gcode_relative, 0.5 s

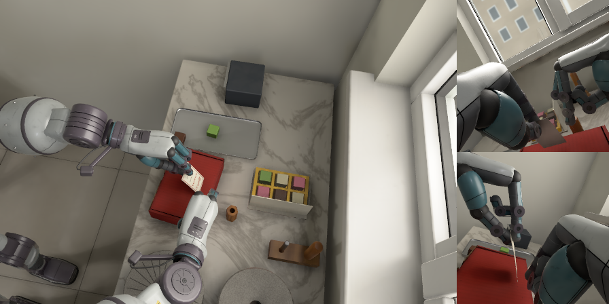R 642 328 906, -15 55 -82, 18 84 52, 0, tips 30 55 100, 26 61 154, 9 55 93. L 583 382 947, 60 5 -80, -77 -24 -59, 0, tips 22 -50 152, 25 -65 155, 9 -55 79. Base. Camera 766 40 1792, -10 45 -89, 95 31 5

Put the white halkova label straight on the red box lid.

T2 G91 G1 X-16.1 Y0.2 Z-31.3 A-1.3 B-0.1 C-0.8 S0.0
T2 M100 (middle) 0.0 -1.0 -0.9
